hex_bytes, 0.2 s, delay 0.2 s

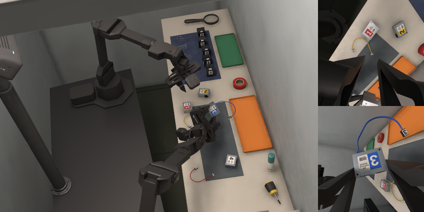R 21 1307 1157, 32 25 92, 36 86 -36, 49. L -61 1280 1272, 13 99 5, 87 -14 48, 22. Camera 1449, -10 73 68, 99 14 0

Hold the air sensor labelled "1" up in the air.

96888880B6637FE5C46978457D48377A37ECAF9AAA
